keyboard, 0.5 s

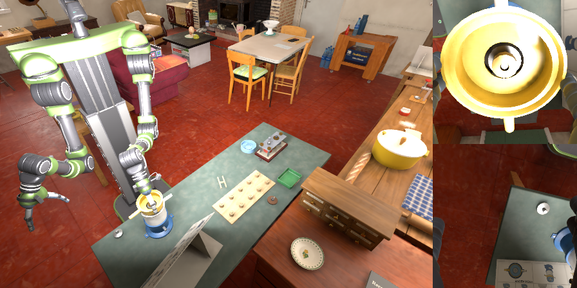R -718 809 512, 0 100 0, 44 0 90, 126, tips 0 -75 145, 12 74 147, -12 74 146. L -339 882 614, -1 100 -1, 58 0 -82, 117, tips 0 67 146, 12 -67 147, -12 -67 147. Base. Camera 1875, -2 66 75, 100 3 0

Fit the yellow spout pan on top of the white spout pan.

R> x1 L> f8 x15
